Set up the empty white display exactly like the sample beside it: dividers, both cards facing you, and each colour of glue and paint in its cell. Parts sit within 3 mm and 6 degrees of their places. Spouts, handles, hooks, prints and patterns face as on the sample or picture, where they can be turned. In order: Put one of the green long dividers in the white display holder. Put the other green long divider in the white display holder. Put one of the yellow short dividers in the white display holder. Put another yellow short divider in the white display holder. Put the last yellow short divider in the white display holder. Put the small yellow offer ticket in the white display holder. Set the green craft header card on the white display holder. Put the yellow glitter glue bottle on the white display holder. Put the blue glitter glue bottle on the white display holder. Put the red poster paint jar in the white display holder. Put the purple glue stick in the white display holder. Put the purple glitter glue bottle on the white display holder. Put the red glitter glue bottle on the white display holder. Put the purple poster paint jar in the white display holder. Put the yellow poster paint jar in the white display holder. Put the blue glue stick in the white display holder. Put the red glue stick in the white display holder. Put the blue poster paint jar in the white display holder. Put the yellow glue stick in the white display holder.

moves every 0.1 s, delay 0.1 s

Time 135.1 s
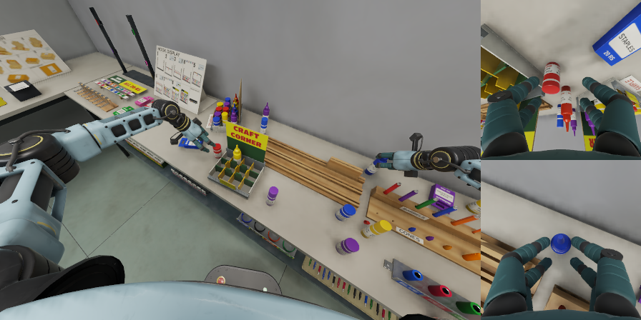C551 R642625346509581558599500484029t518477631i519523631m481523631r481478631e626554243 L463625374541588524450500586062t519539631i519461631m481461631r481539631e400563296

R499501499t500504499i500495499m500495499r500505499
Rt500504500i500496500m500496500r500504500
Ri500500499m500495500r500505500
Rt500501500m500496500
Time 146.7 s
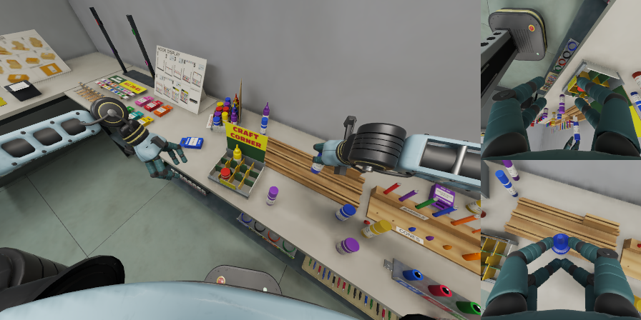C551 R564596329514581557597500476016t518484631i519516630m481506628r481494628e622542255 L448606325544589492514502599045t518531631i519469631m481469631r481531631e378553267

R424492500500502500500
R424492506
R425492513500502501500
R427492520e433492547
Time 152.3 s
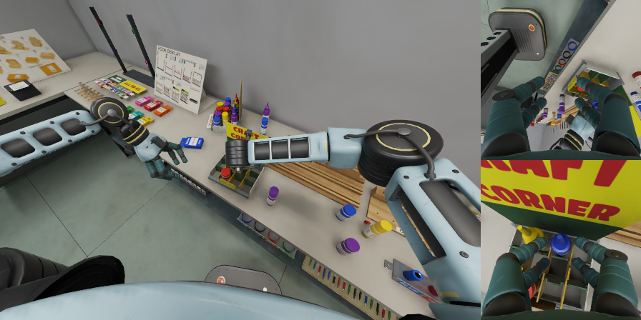C551 R506624349513581557596503474039t518472631i519528631m481526631r481474631e567553294 L448606325545589492514502599045t518531631i519469631m481469631r481531631e379553267

R505457492499497500500
R513460480495492499500
R522471468492487498500
R529485458489482497500
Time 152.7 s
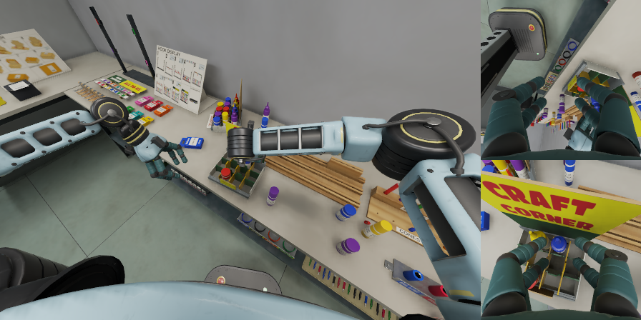C551 R508613347511582556597502478039t518472631i519528631m481527631r481472631e571548294 L448606325545589492514502599045t518531631i519469631m481469631r481531631e379553267

R532495452488480497500
R533500450488478498500e549490480
R533503449488478498500e551490476
R534504449489477499500
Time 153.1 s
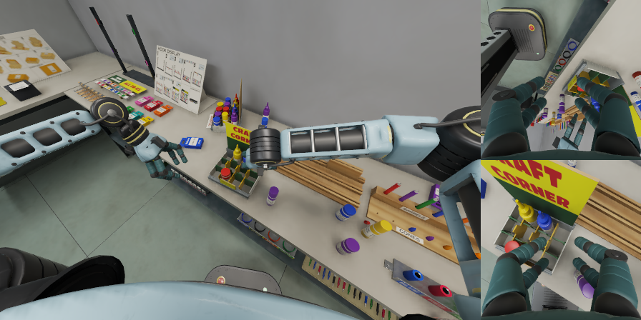C551 R517611333503588548600498498039t518472631i519528631m481527631r481472631e585544290 L448606325545589492514502599045t518531631i519469631m481469631r481531631e379553267

R534506449489477499500
R532508450490477500500
R530510454491479500500
R523512463493483501500
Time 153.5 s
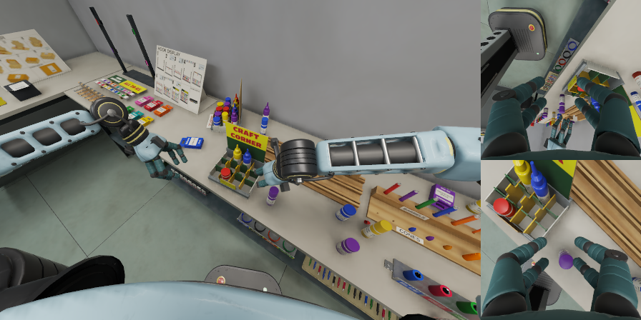C551 R526613319493592539597498522039t518472631i519528631m481527631r481472631e600542281 L448606325545589492514502599045t518531631i519469631m481469631r481531631e379553267

R516512474495488501500
R509511484
R505509492498497500500
R502506496
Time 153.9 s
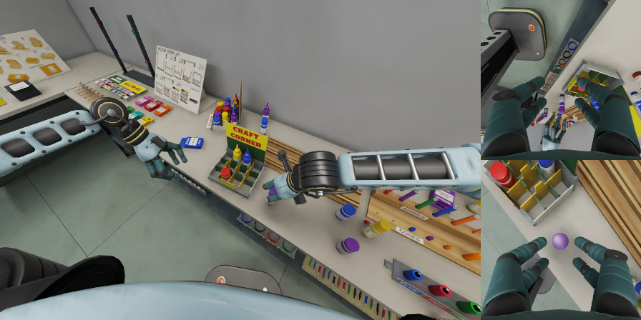C551 R531616311488594533594500534039t518472631i519528631m481527631r481472631e609544274 L448606325545589492514502599045t518531631i519469631m481469631r481531631e378553267

hold
hold
hold
R501500499
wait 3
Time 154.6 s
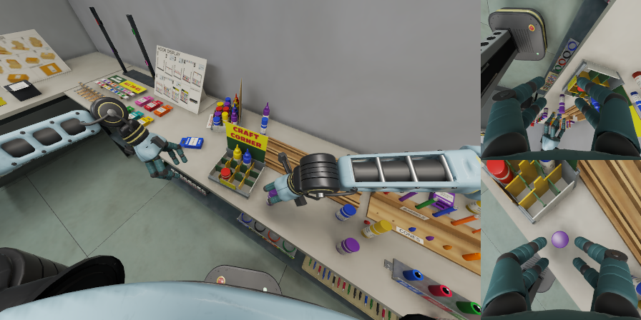C551 R531618310488594532594500535039t518472631i519528631m481527631r481472631e609544274 L448606325545589492514502599045t518531631i519469631m481469631r481531631e379553267

R500500499
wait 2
R500504499
R500509499
R499517499
R499521499
R500520499
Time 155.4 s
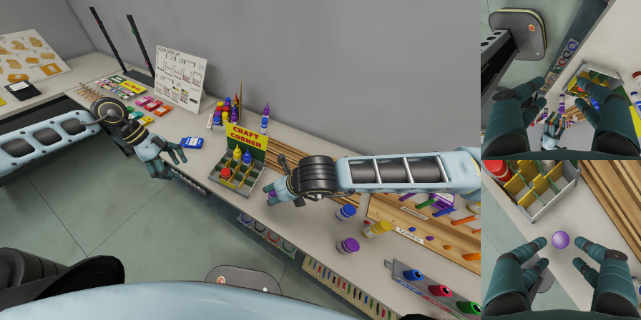C551 R531620310488594532594500535039t518472631i519528631m481527631r481472631e609546274 L448606325545589492514502599045t518531631i519469631m481469631r481531631e379553267

R500514500
R500508499
hold
hold
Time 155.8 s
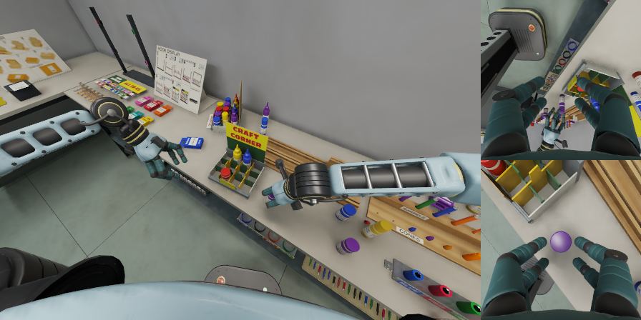C551 R531625310488594532594500535039t518472631i519528631m481527631r481472631e608548275 L448606325545589492514502599045t518531631i519469631m481469631r481531631e379553267

hold
R501500499
hold
Rt500506500i500495500m500495500r500505500
R501501499t500505500i500497500m500497500r500503500
R501501499500500499500t500505499i500493499m500493499r500507499
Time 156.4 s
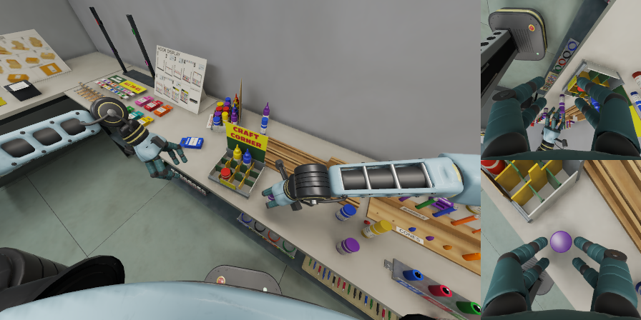C551 R531625310488594532594500535034t518475631i519526631m481525631r481474631e608549275 L448606325545589492514502599045t518531631i519469631m481469631r481531631e379553267

Rt500504500i500497500m500497500r500504500
Rt500505500i500496500m500496500r500504500
R501500499t500499500i500502501m500497501r500503501
Rm500497501r500504501
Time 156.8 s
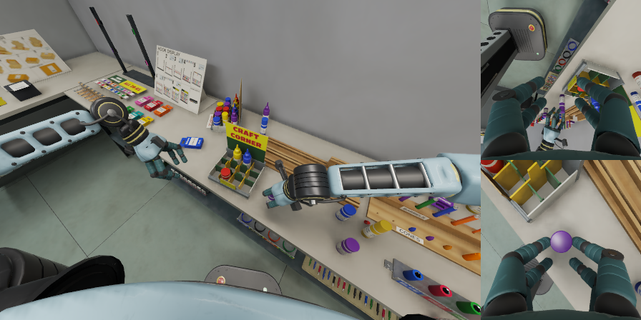C551 R531626310489594532594499535028t518479631i519523631m481521630r481479631e608549276 L448606325545589492514502599045t518531631i519469631m481469631r481531631e379553267

Rm500496500r500504500
Rt500506499i500493498m500495498r500505498
R501499499t500511497i500485495m500489495r500511495
R500497499t500499500i500500501m500499500r500501500
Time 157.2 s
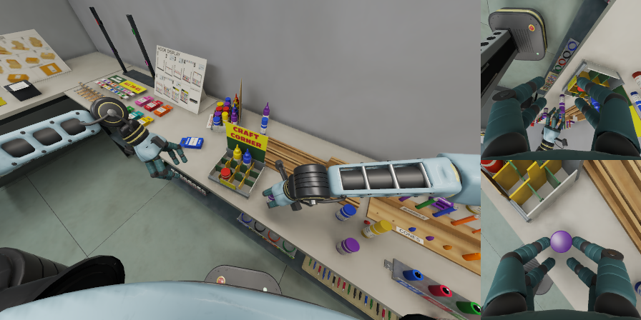C551 R531626310489594532594499535027t518479631i519523631m481516630r481484630e608549276 L448606325545589492514502599045t518531631i519469631m481469631r481531631e379553267

R500493499t500502499i500493498m500497499r500504499
R500489499t500508498i500486496m500492498r500508498
R501486499t500513496i500480493m500485494r500515494
R501485499
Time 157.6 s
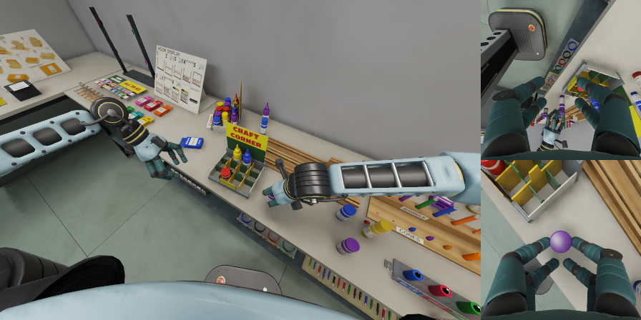C551 R531624310489594532594499535026t518479630i519521631m481509628r481492628e608548275 L448606325545589492514502599045t518531631i519469631m481469631r481531631e379553267

R501489499t500513496i500480493m500491496r500510496
Rr500509496
hold
R500498499
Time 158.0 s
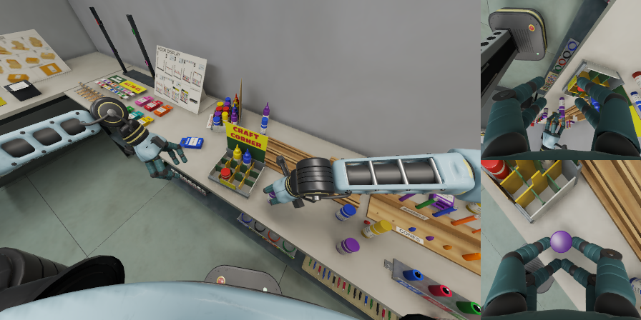C551 R531621310489594532594499535025t518480630i519521631m481506627r481494627e608547275 L448606325545589492514502599045t518531631i519469631m481469631r481531631e379553267

hold
hold
R499493501e498494501
R495486504e494490504
R485476513500502500500
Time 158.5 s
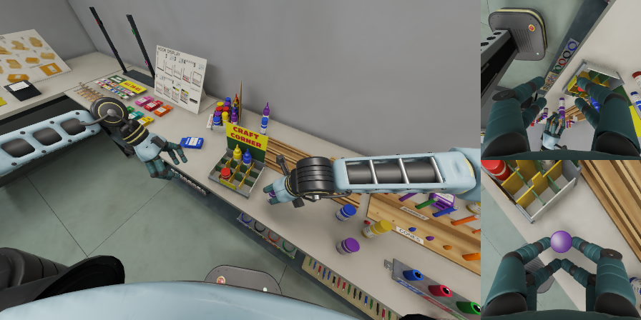C551 R531620311489594532594499535025t518480630i519521631m481506627r481494627e608546275 L448606325545589492514502599045t518531631i519469631m481469631r481531631e379553267

R473469523500503501500
R463466532500504501500
R456465538501504501500
R452465540501504501500
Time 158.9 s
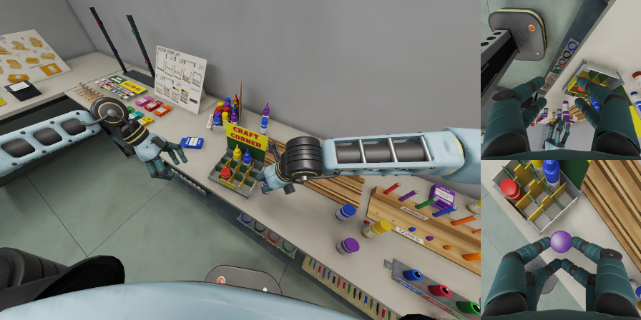C551 R523612318489594532595500532025t518480630i519521631m481506627r481494627e602542279 L448606325545589492514502599045t518531631i519469631m481469631r481531631e379553267

R451466541501505501500
R451466542501505501500
R451467542501505501500
R452469541501504501500
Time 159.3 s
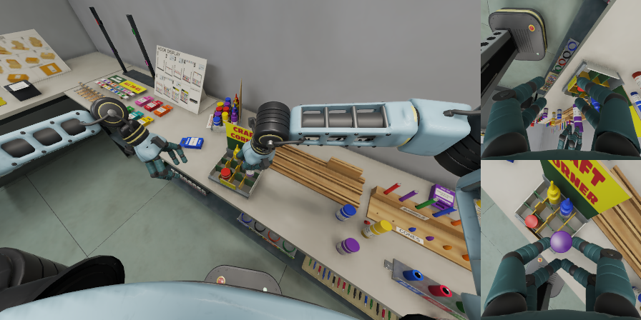C551 R509601330491594532596500527025t518480630i519521631m481506627r481494627e588539288 L448606325545589492514502599045t518531631i519469631m481469631r481531631e379553267

R455473539501504501500
R464483531
R474492522
R485500512
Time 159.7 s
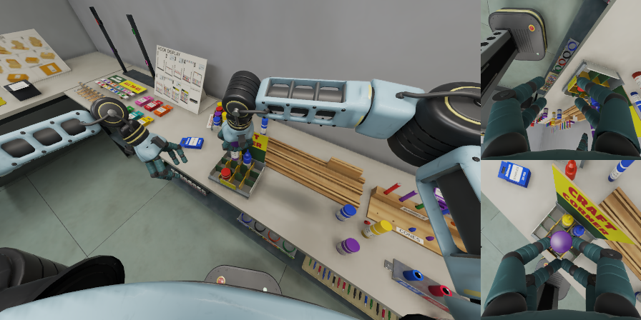C551 R495594342492594532597500524025t518480630i519521631m481506627r481494627e571537292 L448606325545589492514502599045t518531631i519469631m481469631r481531631e379553267

R493503506
R498503502
R500502500
hold
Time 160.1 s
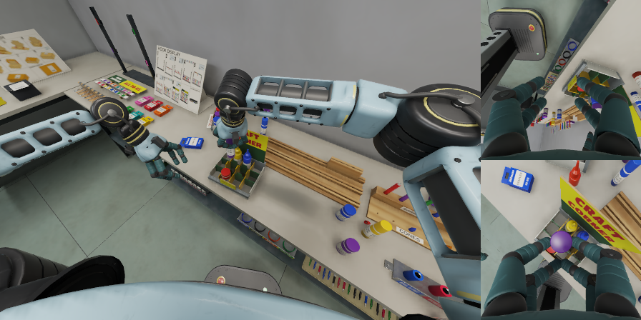C551 R492595344492594533597500523025t518480630i519521631m481506627r481494627e566538293 L448606325545589492514502599045t518531631i519469631m481469631r481531631e379553267

hold
hold
R502506499500499499500
R502515499500498498500
R501528499
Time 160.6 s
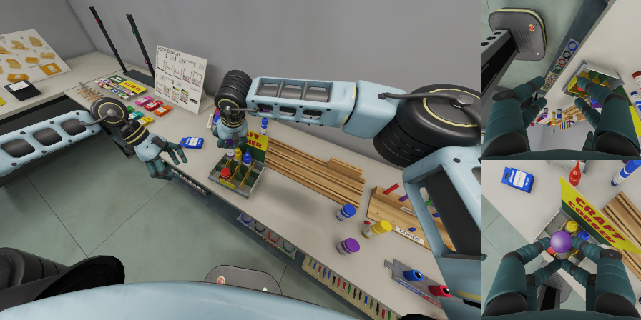C551 R492595344492594533597500523025t518480630i519521631m481506627r481494627e566538293 L448606325545589492514502599045t518531631i519469631m481469631r481531631e379553267

R501538499
R501546499
R501549499501500500500
R501550498e493521503
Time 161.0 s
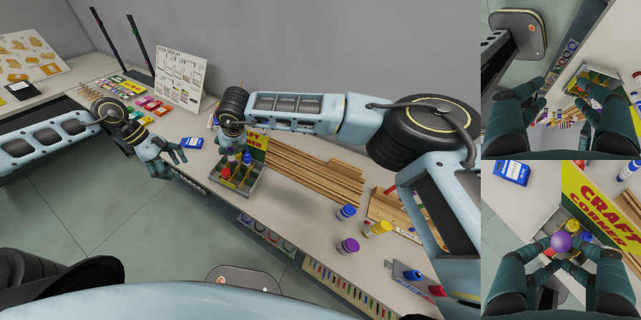C551 R493605345493594533597499525025t518480630i519521631m481506627r481494627e566543294 L448606325545589492514502599045t518531631i519469631m481469631r481531631e379553267

R501548498
R501540498
R501530498
R501519499
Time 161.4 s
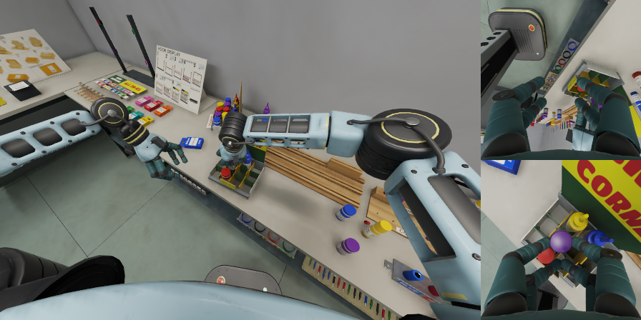C551 R493620345493594533597498525025t518480630i519521631m481506627r481494627e564549295 L448606325545589492514502599045t518531631i519469631m481469631r481531631e379553267

R501511499
hold
hold
hold
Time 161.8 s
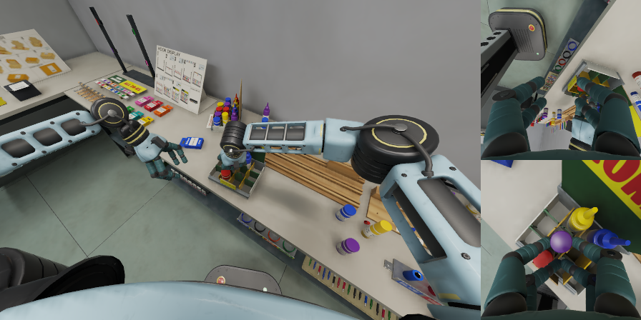C551 R493625345493594534597499525025t518480630i519521631m481506627r481494627e563551295 L448606325545589492514502599045t518531631i519469631m481469631r481531631e379553267

Rt500506498i500490497m500496498r500504498
Rt500499500i500499500m500500501r500500501
Rt500498500i500502500m500502500r500498500
Rt500496500i500504500m500504500r500496500
Rt500492500i500508500m500514501r500485501
R501499499t500492500i500508500m500516502r500483502
Rt500497500i500503500m500515502r500485502
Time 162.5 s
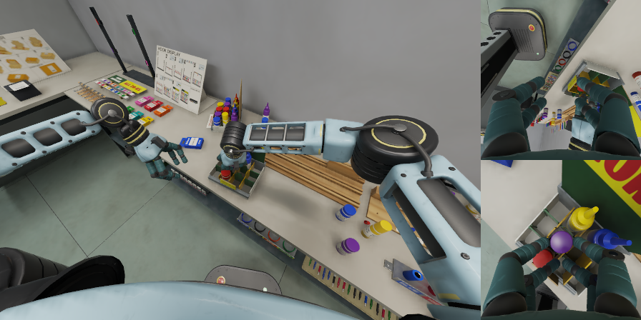C551 R493625345493594534597499525035t518475630i519526631m481512628r481489628e563552295 L448606325545589492514502599045t518531631i519469631m481469631r481531631e379553267

Ri500499500m500510502r500490502
Ri500498500
hold
R501496499
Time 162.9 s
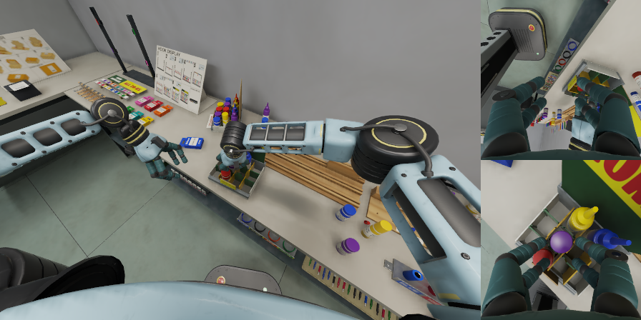C551 R493625345493594534597499525040t518472631i519528631m481527631r481473631e563552295 L448606325545589492514502599045t518531631i519469631m481469631r481531631e379553267

R501489499r500499500
R501477499501500500500m500501500
R501462500504500501500
R502450504507499502500
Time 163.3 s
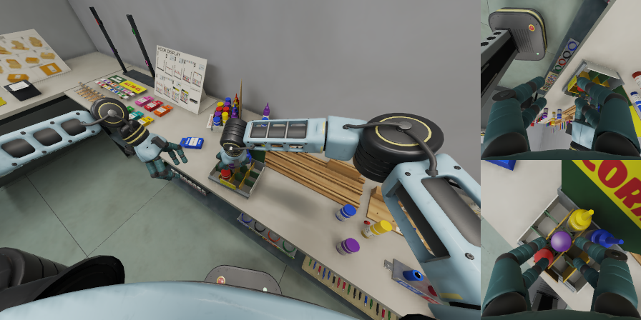C551 R493622345493594534597499525040t518472631i519528631m481527631r481472631e564550295 L448606325545589492514502599045t518531631i519469631m481469631r481531631e379553267

R503441509510499503500
R504437516512498504500
R505437522514498505500
R505441525514498505500
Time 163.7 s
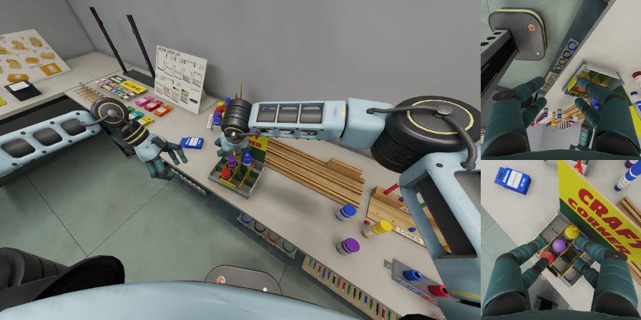C551 R493605348489590543597499526040t518472631i519528631m481528631r481472631e568543294 L448606325545589492514502599045t518531631i519469631m481469631r481531631e379553267

R506447527513499504500
R505457524510499503500
R504469518507500502500
R503479512505500501500
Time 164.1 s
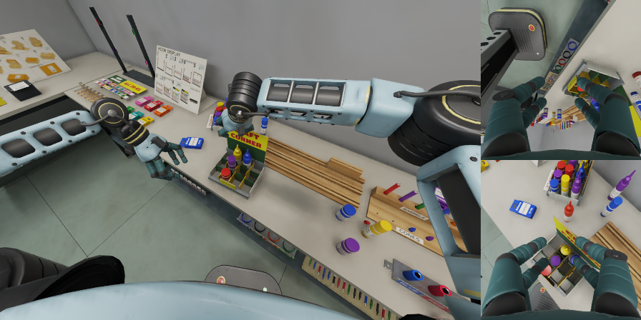C551 R494589356485583554596500527040t518472631i519528631m481528631r481472631e571537292 L448606325545589492514502599045t518531631i519469631m481469631r481531631e379553267

R502488507503500501500
R502493504
hold
hold
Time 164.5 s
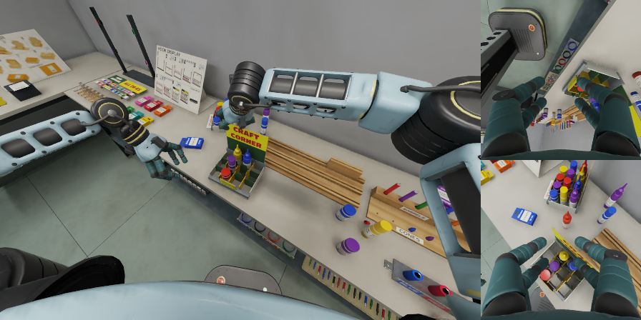C551 R495585359484581556596500527040t518472631i519528631m481528631r481472631e571535292 L448606325545589492514502599045t518531631i519469631m481469631r481531631e379553267

hold
hold
B502501499
B509503494
B520506488
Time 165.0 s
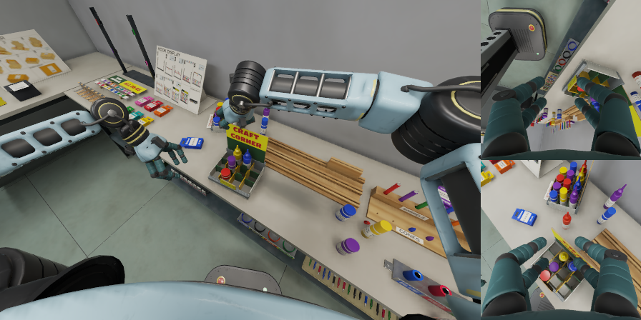C551 R495585360484581556596500527040t518472631i519528631m481528631r481472631e571535292 L448606325545589492514502599045t518531631i519469631m481469631r481531631e379553267

B530509481
B539512476
B547514471
B553515467
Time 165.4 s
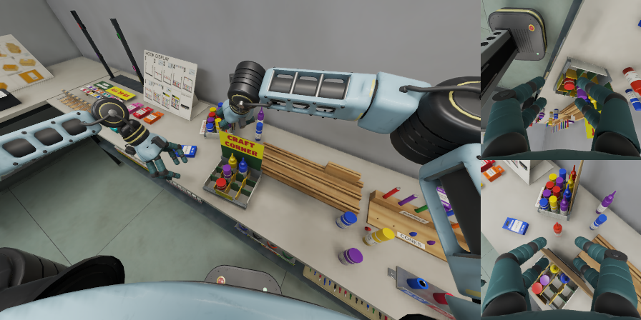C551 R495585360484581556596500527040t518472631i519528631m481528631r481472631e571535291 L448606325545589492514502599045t518531631i519469631m481469631r481531631e379553264

B556516465
B558516464
B557516464
B554515466
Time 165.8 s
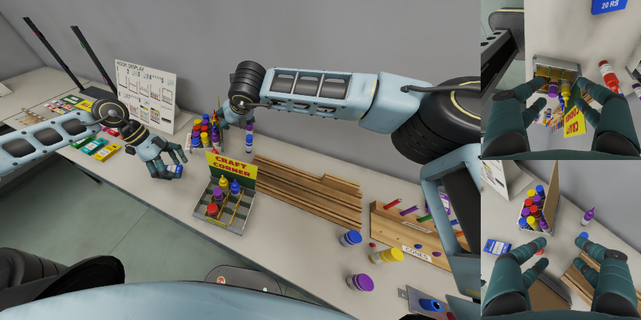C551 R495585360484581556596500527040t518472631i519528631m481528631r481472631e571535290 L448606325545589492514502599045t518531631i519469631m481469631r481531631e379553263

B549514469
B543513474
B534511479
B525508485
